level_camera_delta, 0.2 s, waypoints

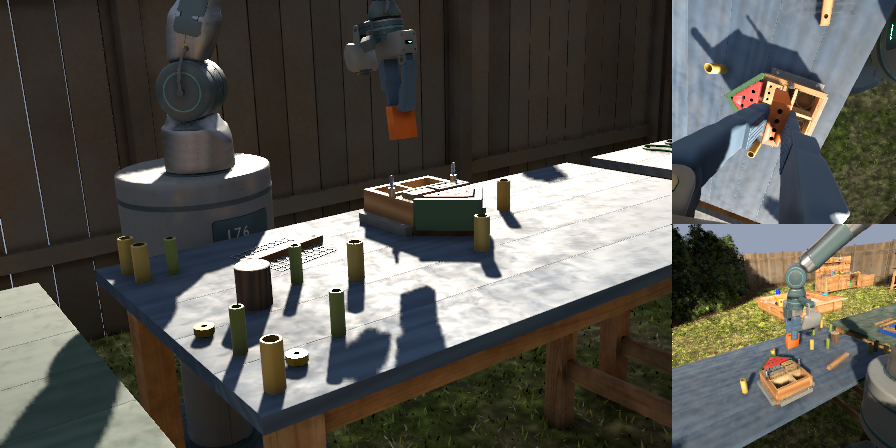R 112 193 1484, 7 99 -13, -55 15 82, 20. Base. Camera 1191, -1 28 96, 100 5 0

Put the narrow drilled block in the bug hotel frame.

R506530511501501500480 B500500500
